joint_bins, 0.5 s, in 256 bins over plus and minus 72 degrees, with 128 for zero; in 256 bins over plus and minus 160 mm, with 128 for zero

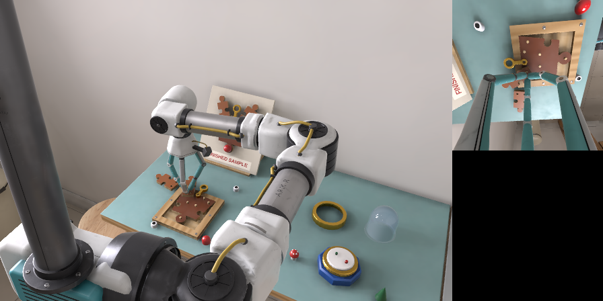R joints 97 15 -94 103 90 -86 -50, 543 75 861, 0 0 -100, -74 68 0, 3, tips 0 -9 199, 5 3 198, -8 4 198. Torso joints 284. Camera -223 -326 1671, 74 27 -62, 33 -94 -1

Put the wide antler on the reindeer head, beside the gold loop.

130 115 133 114 129 127 73 90 128 116 128 139 135 128 117 135 129 129
